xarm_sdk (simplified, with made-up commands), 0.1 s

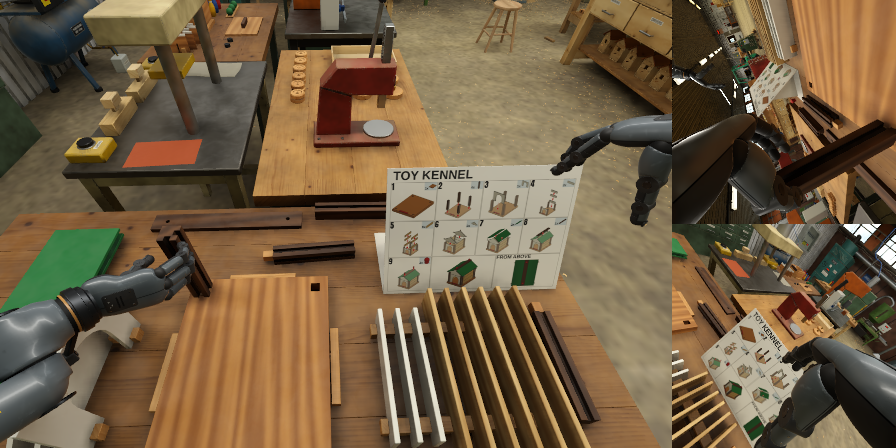R 473 -377 385, -1 0 -100, 91 42 0, 96, tips 17 -13 122, 29 106 123, 6 107 125, -18 107 121. L 465 308 214, 94 4 -33, -3 100 4, 48, tips 17 -14 123, 27 -79 125, 6 -79 125, -15 -79 121. Base. Head 0 49. Camera 128 0 700, 66 0 -75, 0 -100 0
right.set_servo_cartesian([473.0, -377.2, 384.6, -179.8, -0.3, 115.0])
right.set_gripper_position(850)
right.move_thumb(16.8, -12.7, 121.9)
right.move_index(29.1, 106.0, 123.5)
right.move_middle(5.6, 107.0, 124.6)
right.move_ring(-18.0, 106.8, 121.1)
left.set_servo_cartesian([465.1, 307.9, 213.8, 173.3, 70.8, 175.2])
left.set_gripper_position(429)
left.move_thumb(17.0, -14.2, 123.3)
left.move_index(26.5, -79.4, 124.8)
left.move_middle(5.6, -79.0, 124.8)
left.move_ring(-15.5, -78.9, 121.0)
base.move(0.0, 0.0, 0.0)
head.move(0.0, 48.6)

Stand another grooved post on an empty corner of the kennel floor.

right.set_servo_cartesian([473.4, -377.3, 384.5, -179.8, -0.3, 115.0])
right.move_index(29.1, 105.9, 123.5)
left.set_servo_cartesian([457.2, 306.9, 248.7, 173.2, 70.9, 175.2])
left.set_gripper_position(427)
left.move_thumb(16.9, -14.4, 123.3)
left.move_index(26.3, -79.5, 124.8)
left.move_middle(5.6, -79.5, 124.5)
left.move_ring(-15.7, -79.1, 121.2)
